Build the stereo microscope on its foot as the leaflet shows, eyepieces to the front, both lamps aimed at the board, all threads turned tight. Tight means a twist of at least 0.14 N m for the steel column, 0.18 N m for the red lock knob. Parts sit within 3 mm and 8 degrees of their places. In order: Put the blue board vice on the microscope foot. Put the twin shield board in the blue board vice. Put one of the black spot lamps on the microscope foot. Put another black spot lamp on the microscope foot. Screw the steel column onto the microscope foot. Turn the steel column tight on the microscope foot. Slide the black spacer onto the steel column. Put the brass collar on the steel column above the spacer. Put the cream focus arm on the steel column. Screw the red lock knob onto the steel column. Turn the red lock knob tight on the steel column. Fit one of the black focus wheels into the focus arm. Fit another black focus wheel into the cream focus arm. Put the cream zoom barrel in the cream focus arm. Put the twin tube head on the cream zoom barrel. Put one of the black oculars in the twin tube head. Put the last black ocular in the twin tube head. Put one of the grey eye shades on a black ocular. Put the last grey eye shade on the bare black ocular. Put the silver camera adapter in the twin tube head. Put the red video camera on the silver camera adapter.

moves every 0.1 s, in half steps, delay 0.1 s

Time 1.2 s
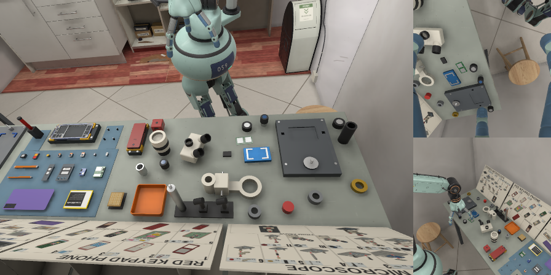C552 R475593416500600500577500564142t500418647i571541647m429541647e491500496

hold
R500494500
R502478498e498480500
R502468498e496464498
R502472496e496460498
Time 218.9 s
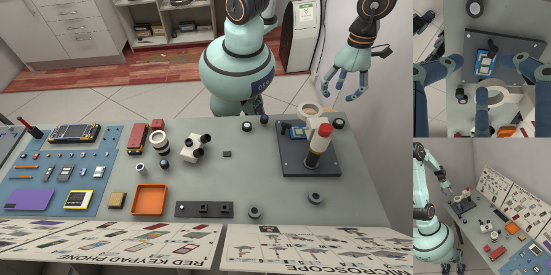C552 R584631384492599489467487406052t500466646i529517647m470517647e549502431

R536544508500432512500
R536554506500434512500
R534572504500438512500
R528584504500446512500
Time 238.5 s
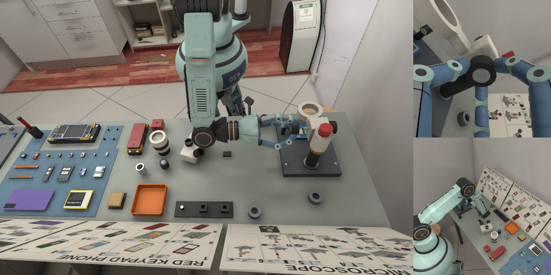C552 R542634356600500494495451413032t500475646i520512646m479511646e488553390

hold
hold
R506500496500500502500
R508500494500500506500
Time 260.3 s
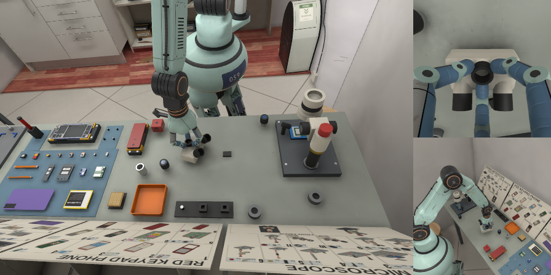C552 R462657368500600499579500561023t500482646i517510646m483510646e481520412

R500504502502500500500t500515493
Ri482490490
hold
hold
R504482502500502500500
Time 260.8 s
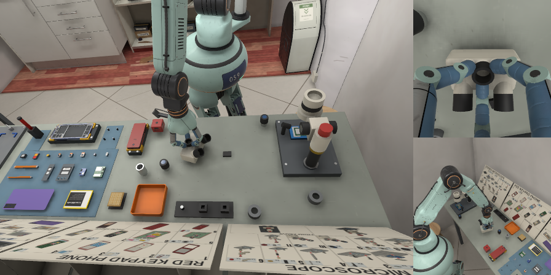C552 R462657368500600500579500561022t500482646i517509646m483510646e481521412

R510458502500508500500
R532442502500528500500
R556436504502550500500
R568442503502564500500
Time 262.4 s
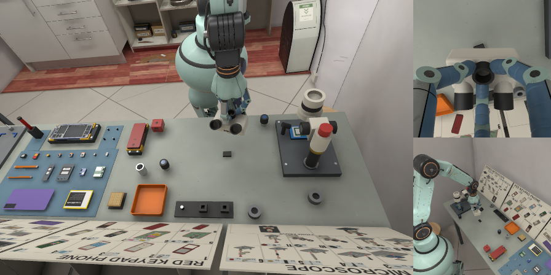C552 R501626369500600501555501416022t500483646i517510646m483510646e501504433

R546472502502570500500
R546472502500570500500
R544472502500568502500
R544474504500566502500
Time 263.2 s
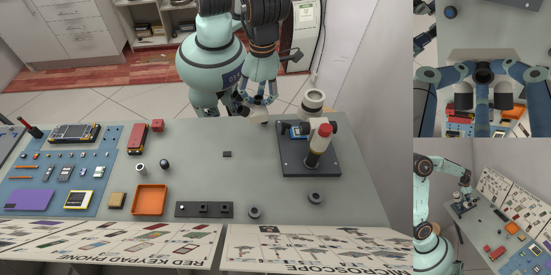C552 R522615370500600502455502411022t500483646i517510646m483510646e506502439

R546472502500568502500
R546472504500568502500i481491490m521489487
R546472506502568502500
R546474502502568502500
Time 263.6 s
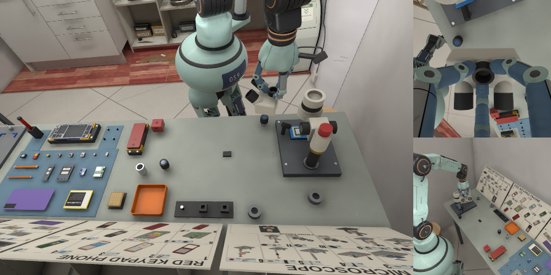C552 R532609371500600503417502445022t500483646i517510646m483510646e509502441

R548476502500568502500
R552476504500568502500
R556476504500568500500
R560480506502568500500
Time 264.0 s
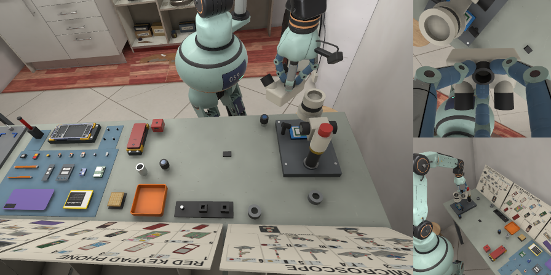C552 R543604371500600503400500493022t500483646i517510646m483511646e512502441

R562484504502566502500
R562488504502562502500
R558496504502554502500
R538512504500534500500
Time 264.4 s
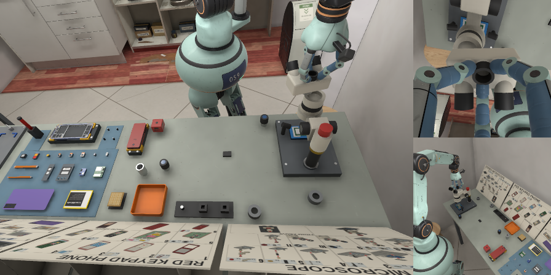C552 R556601372500600504409499542022t500483646i517510646m483511646e517504440

R516522502500516500500
R502514500
hold
R500498500
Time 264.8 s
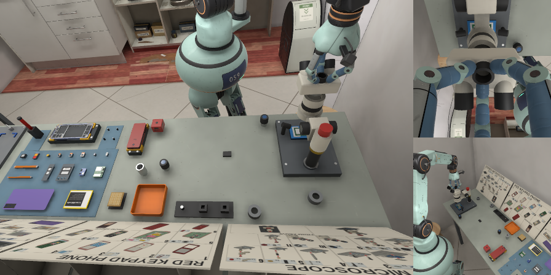C552 R561604372500600504417498556022t500483646i517510646m483511646e519506438

hold
Ri480492490
R500502498502500498500
R500506496502502498500
R500508496
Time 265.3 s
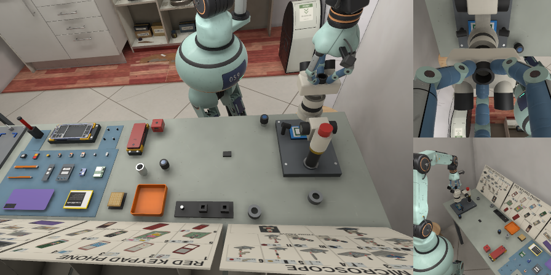C552 R561605372501600505417498556022t500483646i517510646m483511646e519506438

R502506500
R500506502
R500506502
R500506500
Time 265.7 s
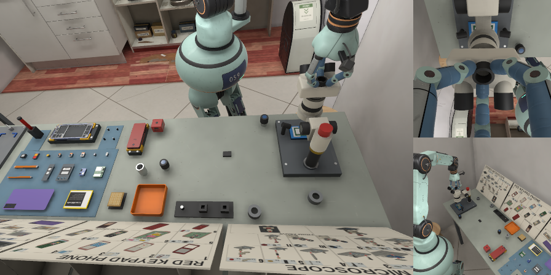C552 R562607372501600505418498557022t500483646i517510646m483511646e520507437

R500506500
hold
hold
hold
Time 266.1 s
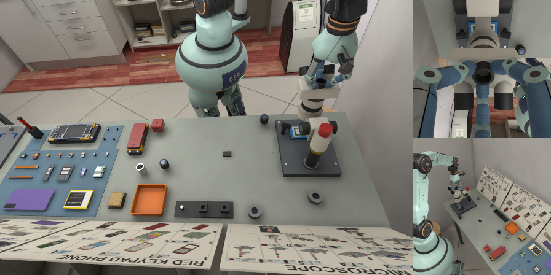C552 R562608372501600505418498557022t500483646i517510646m483511646e520507436

hold
Rt499513494m522489487
hold
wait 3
R500504500
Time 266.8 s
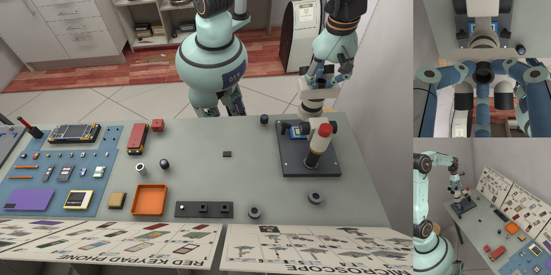C552 R562608372501600505418498557022t500483646i517510646m483511646e520507436

R500510500
R502510502
R502504502
R500502502
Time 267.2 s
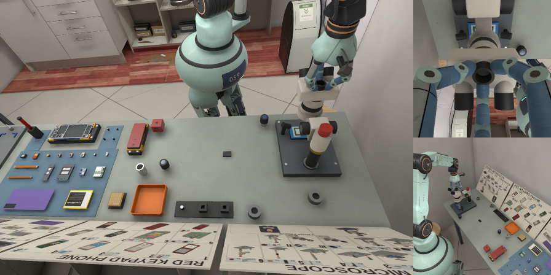C552 R562610372501600505418498557022t500483646i517510646m483511646e521508436

hold
hold
R500500500
R500498500
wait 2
R500500500t500507497i490496495m511494494
Rt500500499i499500500m501500500
Rt500498500i502501500m498501500
Rt500496500i503502500m497502500
Rt500491500i507504500m493503499
Rt500491501i509505501m493503500
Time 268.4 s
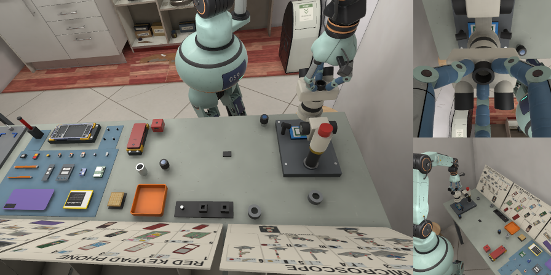C552 R562610372501600505418498557028t500479646i520511646m480513646e521508436

Ri509505501m496502500
Ri507504501
Ri505503501
Rt500499500i504502501
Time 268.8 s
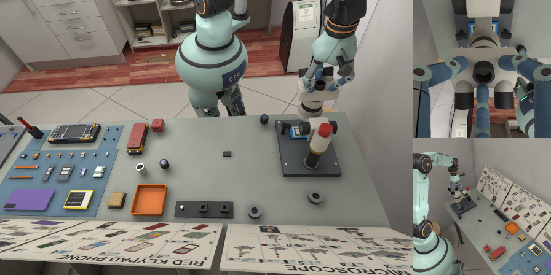C552 R562610372501600505418498557043t500472647i528516646m475515646e521508436

hold
Rt500499500i502501501
hold
R500486500t500498500i504502501m498501500
R500460500
R494446502i499499500
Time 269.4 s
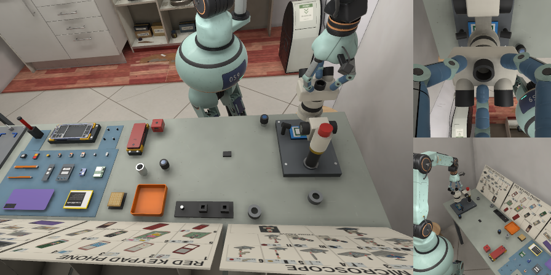C552 R562607372501600505418498557047t500470647i530518647m475515646e520507436

R482452504i496498500
R458470508
R428490517498498502500
R410512527
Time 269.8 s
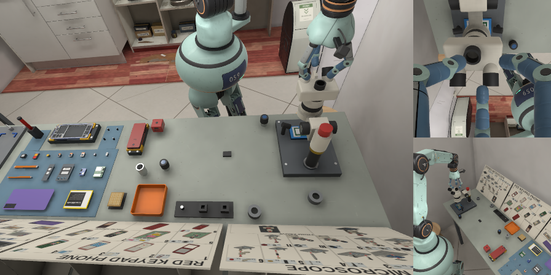C552 R555599373501600504418499557046t500469647i528516647m474516646e516504441

R410534535498500500500
R420556537498500502500
R432572537498498502500
R446582536498498502500
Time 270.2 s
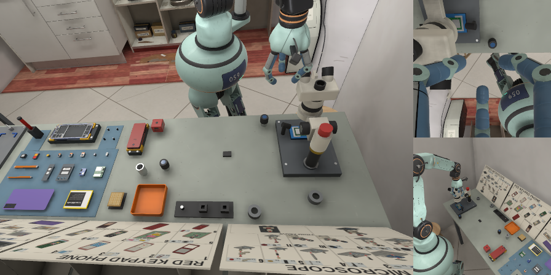C552 R537608381501600503417499556046t500469647i527516647m474516646e509499448

R458592536498500502500
R476596532498500502500
R490600528
R502604524498498500500
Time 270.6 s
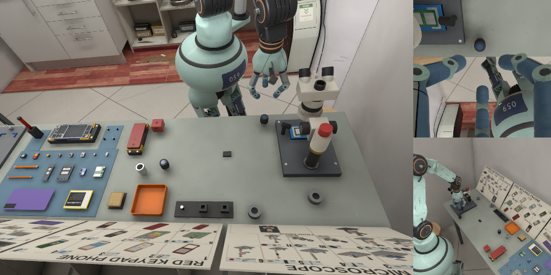C552 R529628389500600501417499556046t500469647i527516647m474516646e509500445

R510606520
R512592512498500500500
R506568504
R502542502
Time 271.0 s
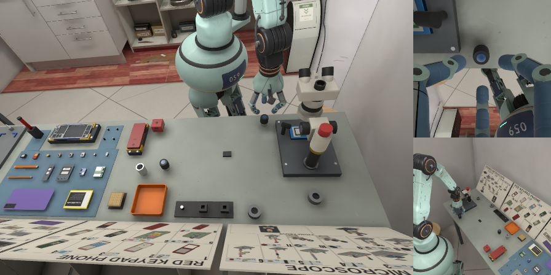C552 R531649392500600501417499555046t500469647i527516647m474516646e516508431

R500518502
hold
R500500500
hold
